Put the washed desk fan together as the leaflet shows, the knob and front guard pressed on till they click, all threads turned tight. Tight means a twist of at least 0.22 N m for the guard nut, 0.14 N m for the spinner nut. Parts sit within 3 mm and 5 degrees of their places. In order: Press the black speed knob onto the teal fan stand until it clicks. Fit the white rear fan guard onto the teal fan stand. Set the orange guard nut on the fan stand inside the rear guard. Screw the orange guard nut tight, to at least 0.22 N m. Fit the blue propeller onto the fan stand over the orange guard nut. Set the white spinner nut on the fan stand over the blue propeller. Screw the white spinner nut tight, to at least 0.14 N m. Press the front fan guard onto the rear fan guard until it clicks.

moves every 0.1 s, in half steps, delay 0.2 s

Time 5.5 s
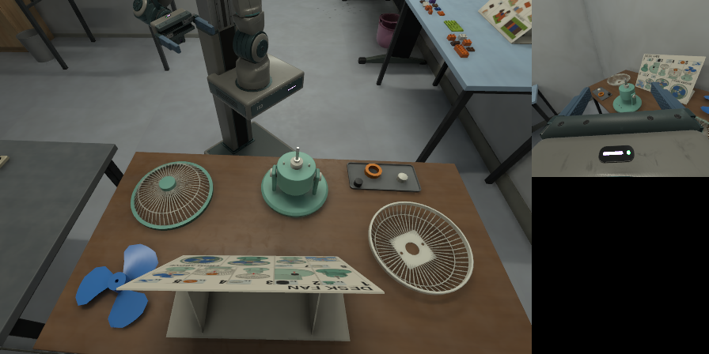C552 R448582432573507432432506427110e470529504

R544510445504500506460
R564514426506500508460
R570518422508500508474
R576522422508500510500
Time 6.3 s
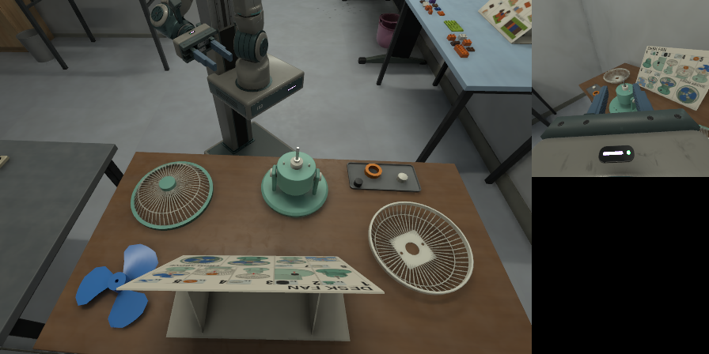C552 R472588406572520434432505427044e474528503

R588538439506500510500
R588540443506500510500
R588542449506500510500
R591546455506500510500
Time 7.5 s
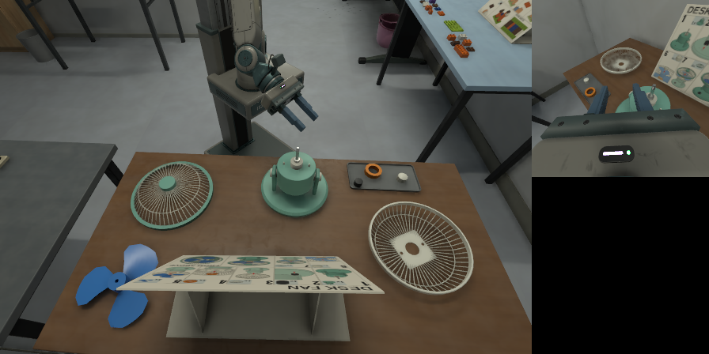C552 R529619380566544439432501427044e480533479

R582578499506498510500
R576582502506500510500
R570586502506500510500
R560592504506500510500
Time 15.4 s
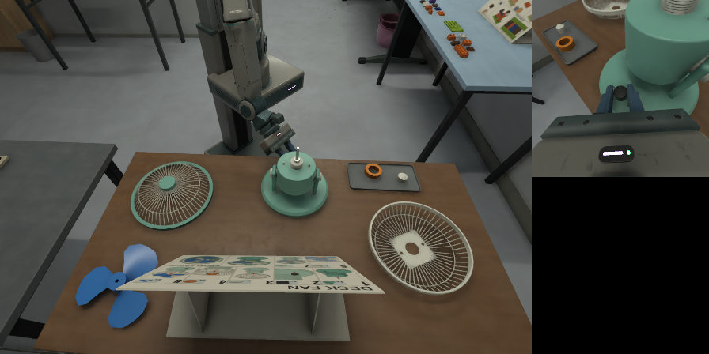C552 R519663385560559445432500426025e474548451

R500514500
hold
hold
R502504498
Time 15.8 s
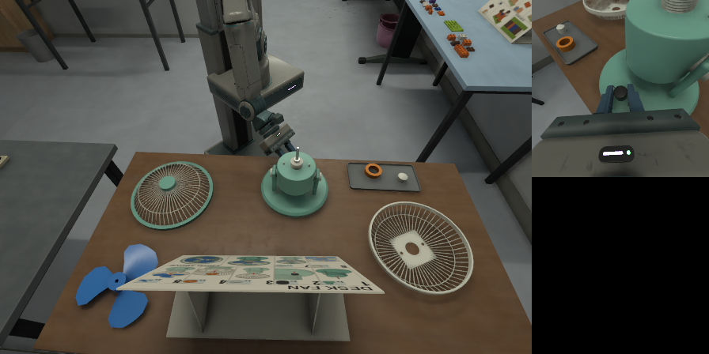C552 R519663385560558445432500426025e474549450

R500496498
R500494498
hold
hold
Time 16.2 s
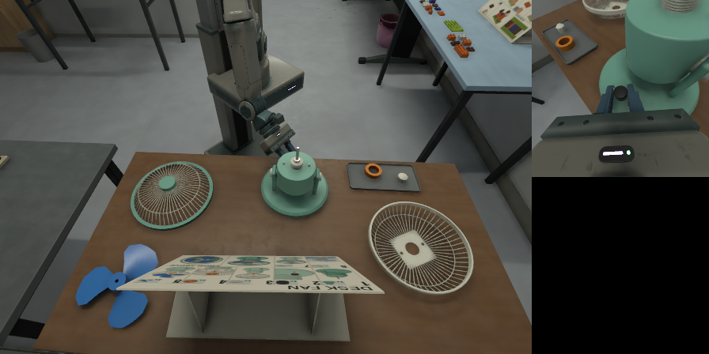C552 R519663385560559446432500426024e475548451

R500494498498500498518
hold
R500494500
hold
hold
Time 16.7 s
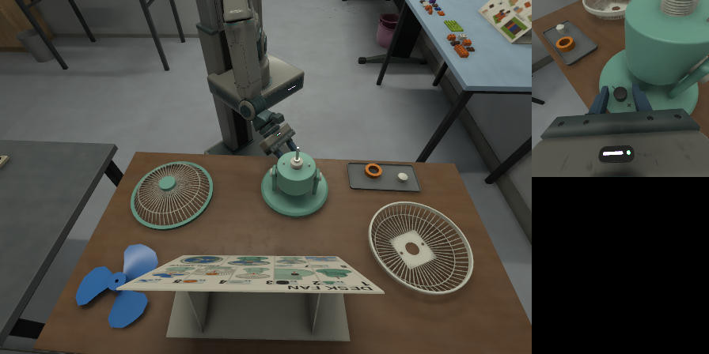C552 R519662384560559445432500426042e474548451

hold
R492474508500498502500
R487448516498496504500
R499430520490490512500
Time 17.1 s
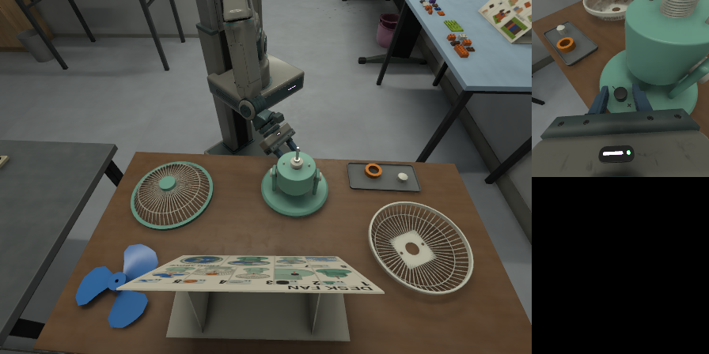C552 R518660385560559446433500426042e474546453

R521432519485484518488
R541436517481478523500
R552440514479478525500
R560448506479478525500
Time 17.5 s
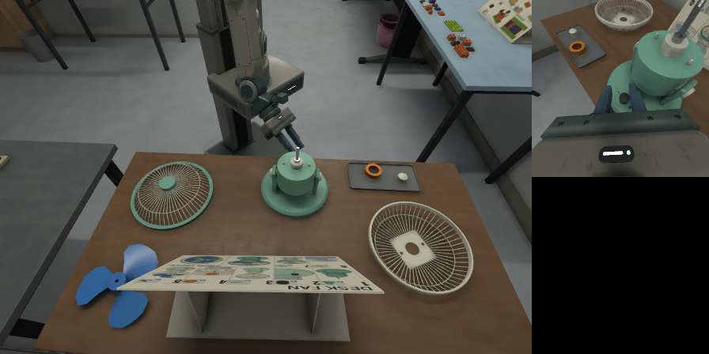C552 R521646389559560446442485420030e477537468

R566454502481478525500
R568460492481478525500
R572464484481478525500
R573474476481476525500
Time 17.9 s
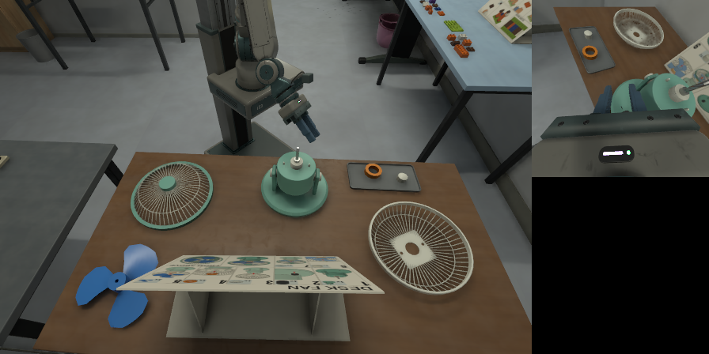C552 R535636390556563446459464416030e483534476

R571482466481476525500
R565492456481476525500
R560500448481476523500e514524450
R554510440483476523500
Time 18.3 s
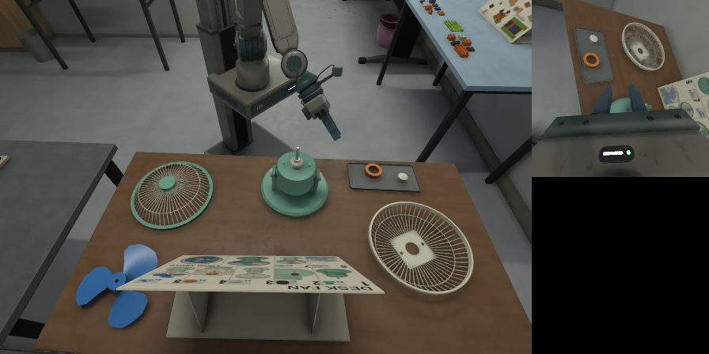C552 R550632383554565446482447417030e487536472

R546516435483478525500
R540522433481476525500
R538526433483474525500
R530532431483476523500
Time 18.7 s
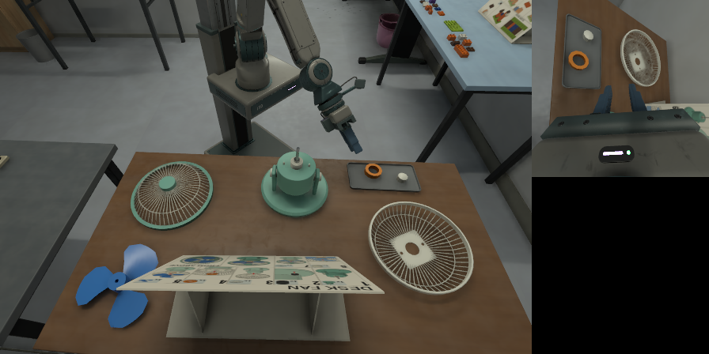C552 R560635370551567447506435424030e491543460

R526536431483476523500
R516540429483476525500
R518542433483474525500
R514542446485478520500
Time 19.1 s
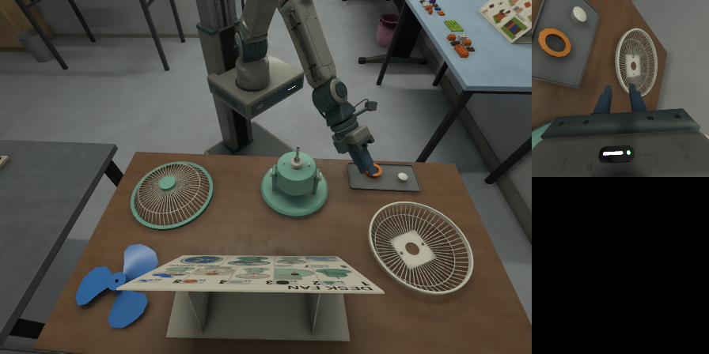C552 R565643355549570447531430436030e504552450

R507538458489482516500
R505522476
hold
R500498500498500500500
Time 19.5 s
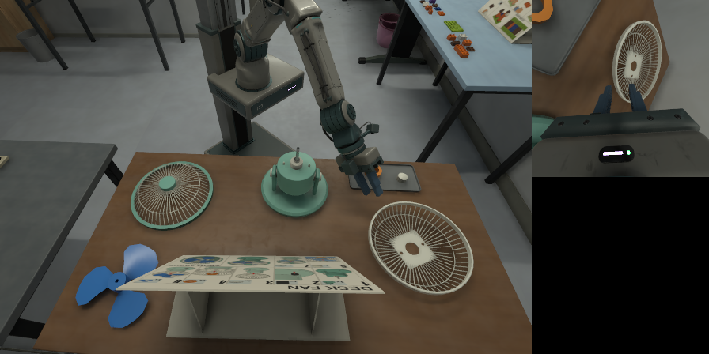C552 R568650346547571448547430447030e509561443

hold
hold
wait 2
R514500510500514500500
R531500519500530500500
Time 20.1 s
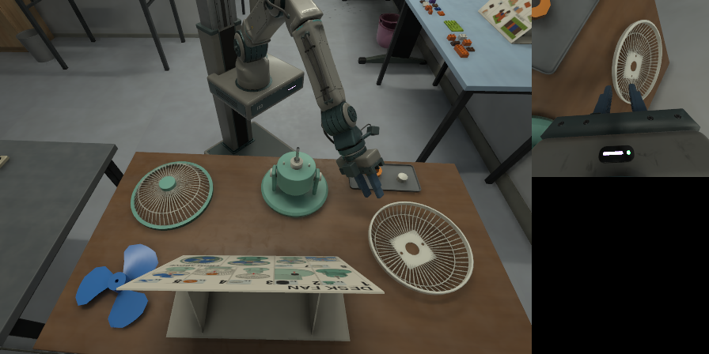C552 R568650346547571447547429447030e509561443

R545502523500536500500
R543506517500538500500
R542516511500538500500
R546524507498538500500
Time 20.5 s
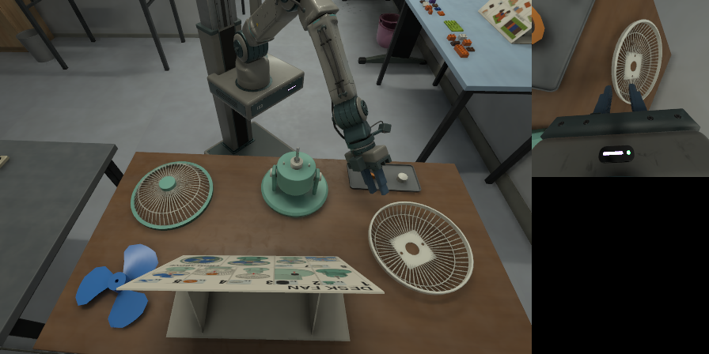C552 R574651349536571440536430439030e528562454

R544532501498536502500
R540534495498532502500
R530532489498520500500
R515528484498510500500
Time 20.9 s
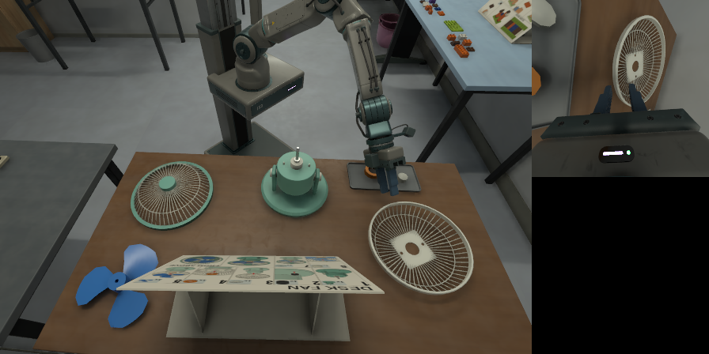C552 R583657350519571433519430431030e554581468

R505524478
R505524478
R503524476
R501522478
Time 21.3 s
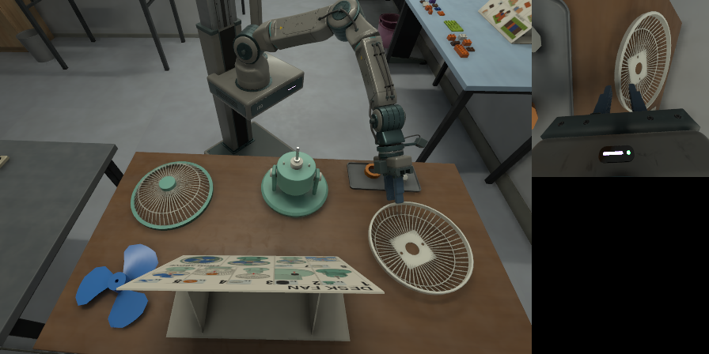C552 R587662347514571431514430430030e558590466

R504514488
hold
hold
hold
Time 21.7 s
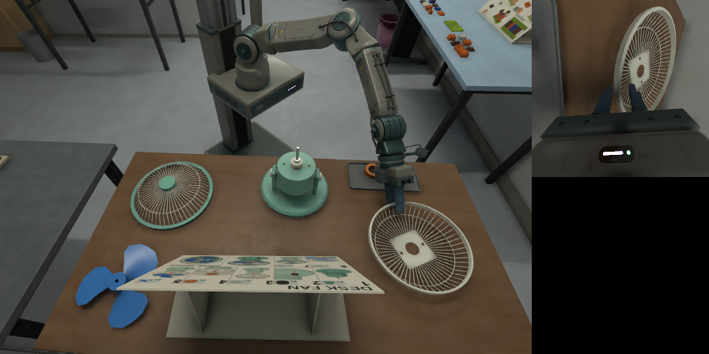C552 R587666343514571431514430430030e557594463

hold
R500500500500500500470
hold
hold
hold
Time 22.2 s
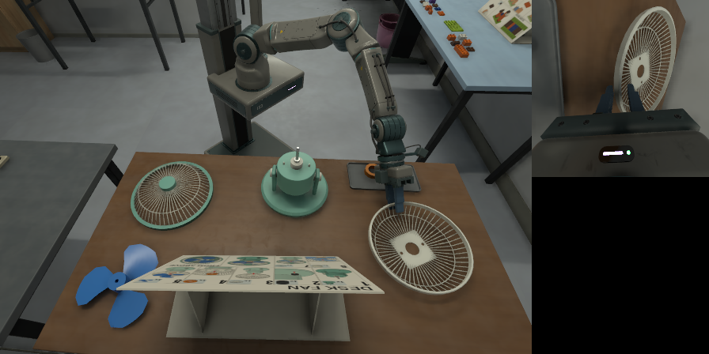C552 R587666343514571431514430430011e557594463

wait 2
R500468500500502500500
R500434500500504500500
R498404500498508498500
R498396500498510498500
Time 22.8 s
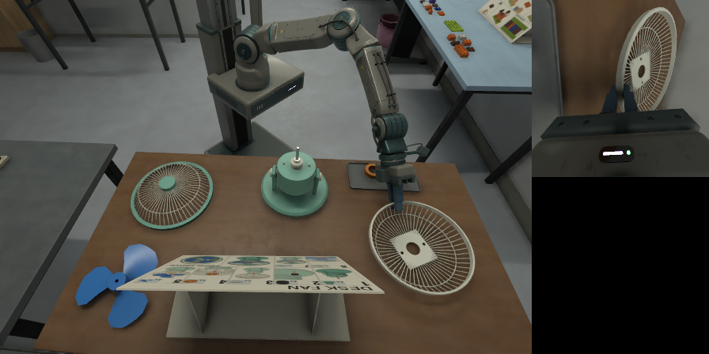C552 R587660343513572432513430430011e557592464

R496390500498512500500
R492390502498512500500
R490392506498512500500
R484390510498512500500
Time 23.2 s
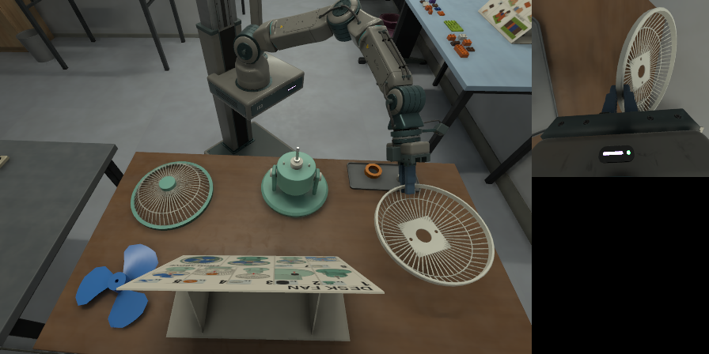C552 R586638344508572431507430429011e557586468

R475394517498512500500
R465400525498512500500
R449414538498512500500e493454544
R435428546498512500500e494452556
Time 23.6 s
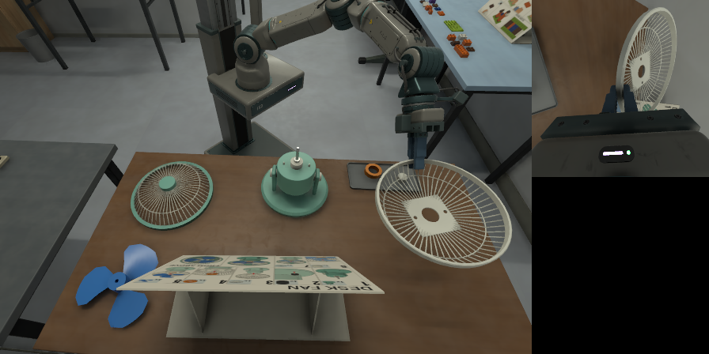C552 R581616347502571430501430429011e555578473

R424446554500512500500e492450566
R416462561500512502500
R412478563500512502500
R412490565498512500500
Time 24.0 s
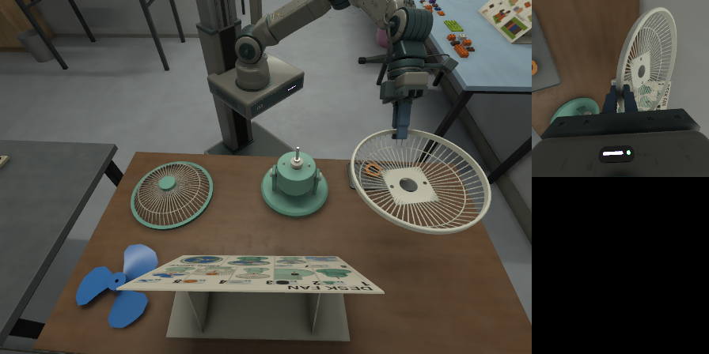C552 R566604358496571430495430429011e553567486

R410500565498512500500
R410506567500512502500
R410510567500512502500
R410514565500512500500
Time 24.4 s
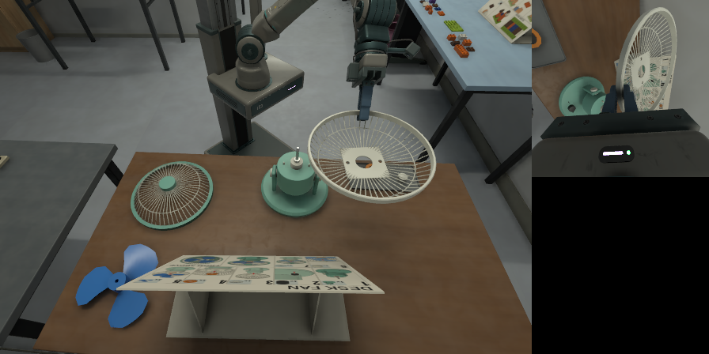C552 R547604372490571430489430430011e549559500

R410518565500512500500
R416520561500512502500
R434522550498510502500
R453520535498508502500
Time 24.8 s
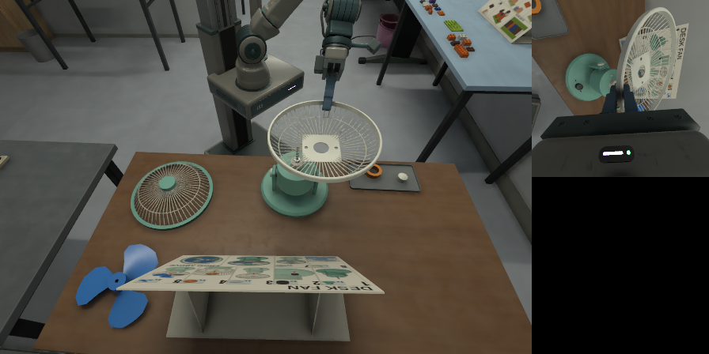C552 R529607385484571432483430431011e544554512

R475512517
hold
R498500500
hold
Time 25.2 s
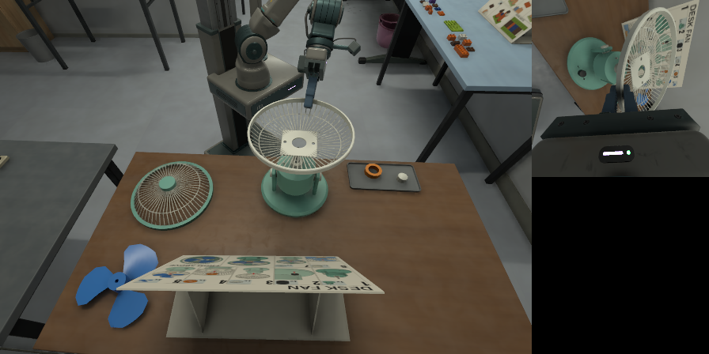C552 R522610390481571432481430431011e543553516

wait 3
R500518502
R502540504
R502550504
R500550504500500502500
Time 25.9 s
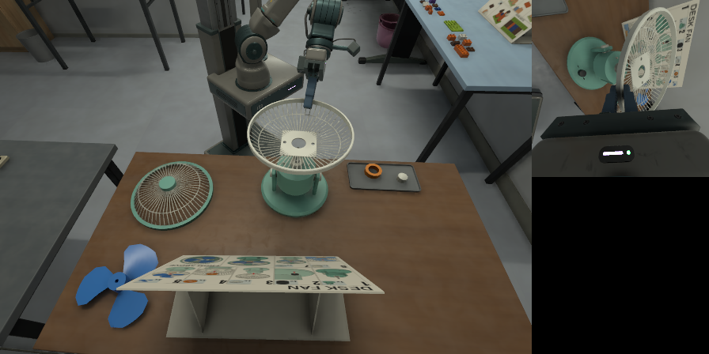C552 R522613390481571432481430432011e544554515

R500546504
R500542502
R500532500
R498522500
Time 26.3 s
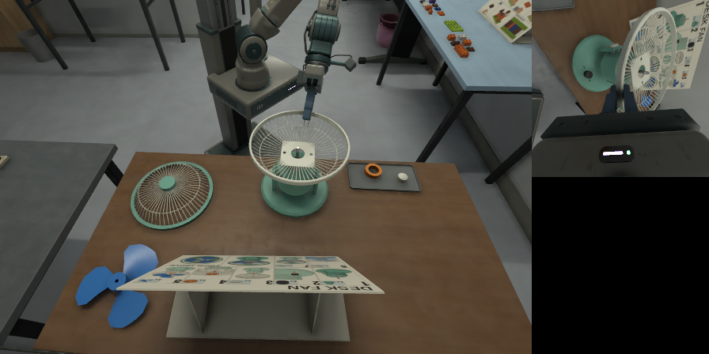C552 R523623391481571432481430431011e545555513

R500514500
R500512502
R500514500
R500516500
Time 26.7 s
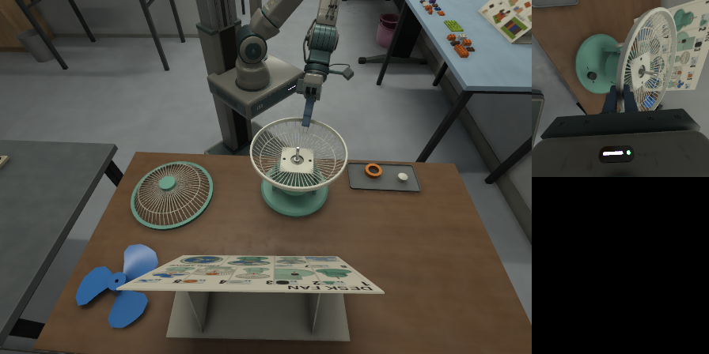C552 R523628391481571433481430431011e545555512

R500518500
R498518500
R500512500
R500504500
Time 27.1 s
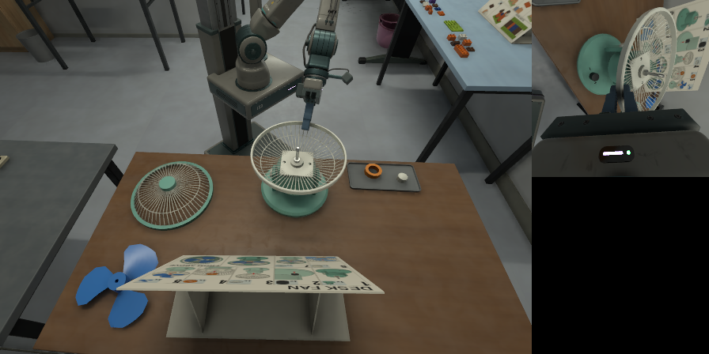C552 R523632391481571432481430431011e546555510

hold
hold
hold
hold
hold
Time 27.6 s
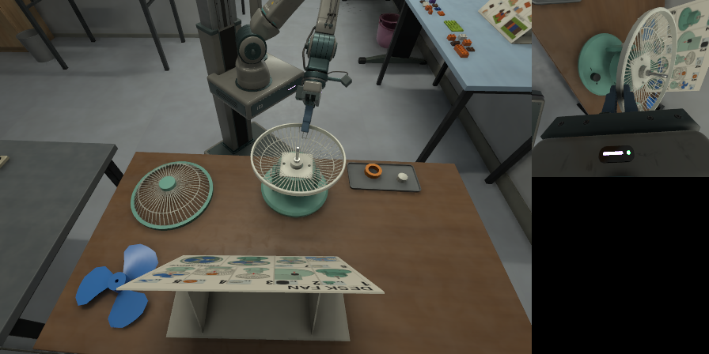C552 R523632391481571432481430431011e546555510

R500500500500500500519
hold
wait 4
R505478520
R513458540500502498500
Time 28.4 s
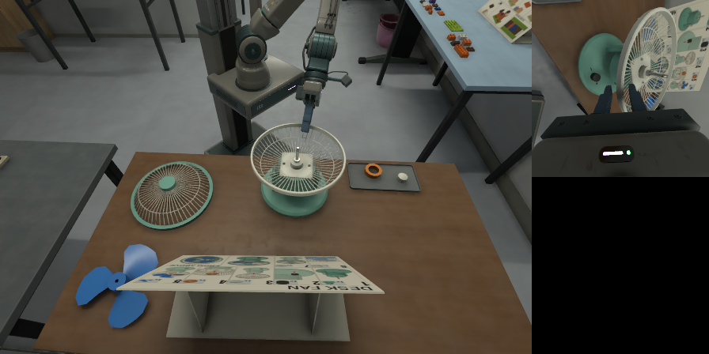C552 R523633391481571432481430431030e546555510

R528456549498506492500
R537472541494512484540
R549498527491516476540
R559520516491518470530
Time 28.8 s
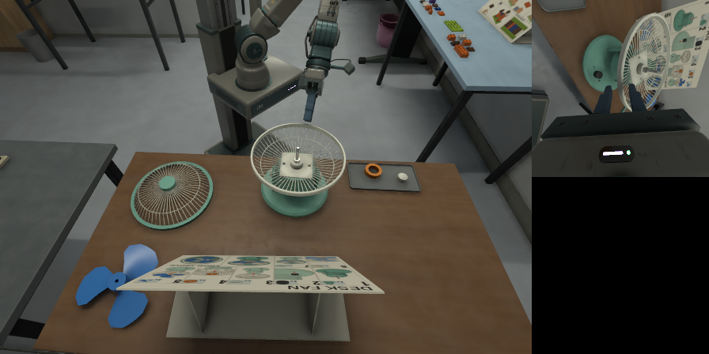C552 R527625398482571432477430433030e547558523

R562534506493520468500
R560536500493520468500
R560538498493518468500
R558540498493518468500
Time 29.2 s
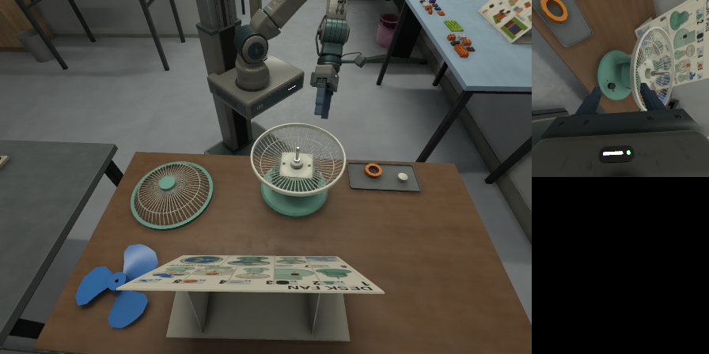C552 R539630402487570430453433442072e552565527

R558540496493518466500
R558540496495518466500
R556540494497518468500
R556542494497518468500
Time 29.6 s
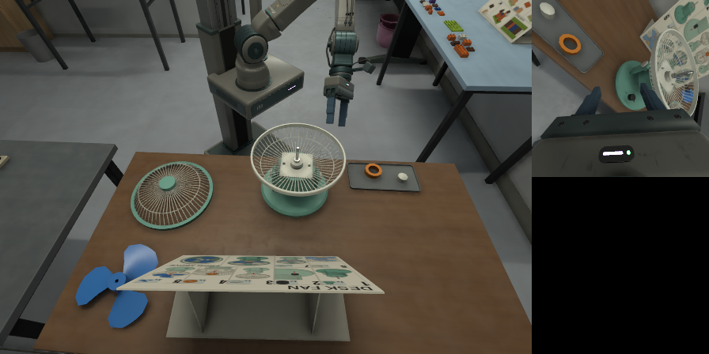C552 R551638401494569428431445453072e556570526

R558542492497518466500
R556542492497518466500
R554542490499518466500
R556542488499516466500
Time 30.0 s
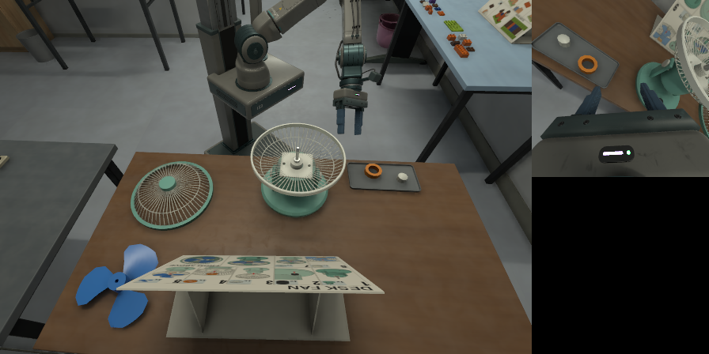C552 R564648399501568427413465466072e560576524

R554542484501516466500e515522474
R551540480501518468500e517526473
R543536477503516470500e515522466
R533530473503512474500e509512464
